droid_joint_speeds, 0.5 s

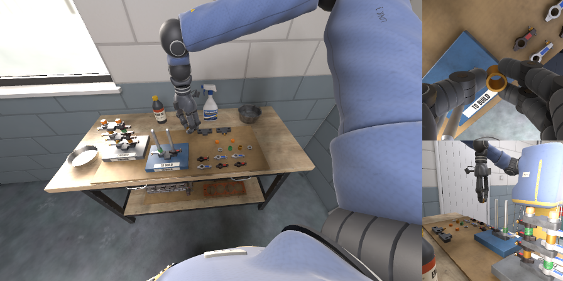R joints 120 26 -112 116 -70 20 -33, 661 -54 220, 0 1 -100, -85 -52 -1, 10, tips 0 -16 176, 15 15 177, -15 17 177. Torso joints 699. Base. Head -15 45. Camera 135 -26 656, 67 -18 -72, -26 -97 0

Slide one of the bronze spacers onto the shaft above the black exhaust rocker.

[0.10, -0.29, 0.09, -0.19, 0.01, 0.20, 1.27, 1.00, 0.000, 0.000, 0.000, 0.000, 0.000, 0.000, 0.000, 0.000, 0.000, -0.001, 0.000, 0.000, 0.000, 0.00, 0.00]
